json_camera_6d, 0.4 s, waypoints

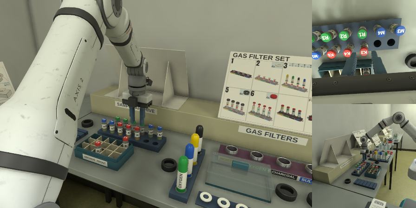R -77 69 838, -3 93 38, 91 18 -37, 32. Camera 486, 3 -93 -37
{"arm": {"position": [-0.077, 0.069, 0.838], "rotation": [0.407, -0.331, 0.851, 0.913, 0.179, -0.367], "gripper": 0.032}}

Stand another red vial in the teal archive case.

{"arm": {"position": [-0.078, 0.096, 0.850], "rotation": [0.408, -0.335, 0.850, 0.913, 0.178, -0.368], "gripper": 0.032}}
